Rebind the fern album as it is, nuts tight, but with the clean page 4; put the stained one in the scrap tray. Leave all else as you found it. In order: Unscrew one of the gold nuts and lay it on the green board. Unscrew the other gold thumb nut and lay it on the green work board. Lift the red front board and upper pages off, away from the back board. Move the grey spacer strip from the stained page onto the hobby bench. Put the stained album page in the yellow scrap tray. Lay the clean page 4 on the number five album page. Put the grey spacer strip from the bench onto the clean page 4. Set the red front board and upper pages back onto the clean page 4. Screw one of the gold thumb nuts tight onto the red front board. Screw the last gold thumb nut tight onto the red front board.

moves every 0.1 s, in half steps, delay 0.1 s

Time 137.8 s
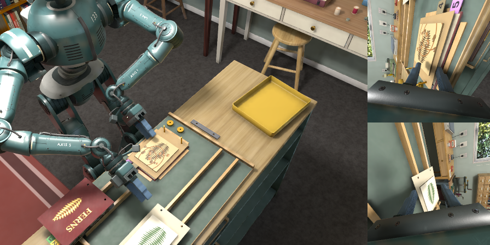C550 R470750378566550445539414468060e361701404 L469762450567551446460586531039e484693513

L503496500477500471473e473518476
L504504498479500473500
L506508497479498473500e474544484
L507510498477498471500e480560495
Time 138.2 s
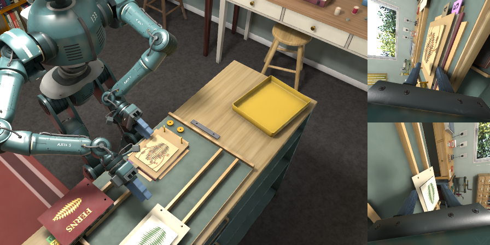C550 R470750378566550445539414468060e361702404 L468761451574530439477596518039e479697509

L507512498479500473500e483560501
L504508498488500484500e490538502
hold
hold
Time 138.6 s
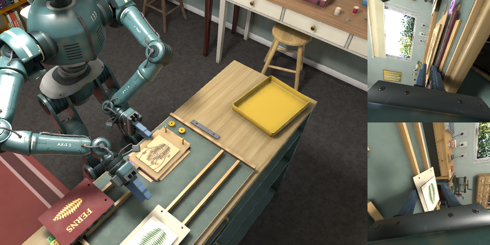C550 R470751378566550445539414468060e361701404 L468763451577508436493600504013e476708508

hold
L497500506
L489500512501498501527e505512507
L486502512509500508500e516514518
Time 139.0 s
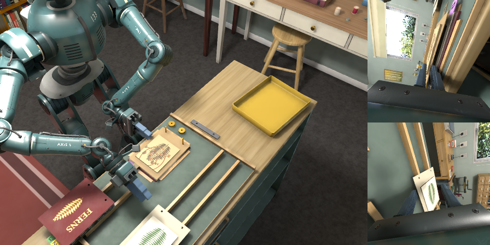C550 R470751378566550445539414468060e361701404 L467763452577508437493600504013e476709509

L490500508515500516500e527506524
L497498503519500523500e531494526
L497506503525500529500
L497506503527500530500
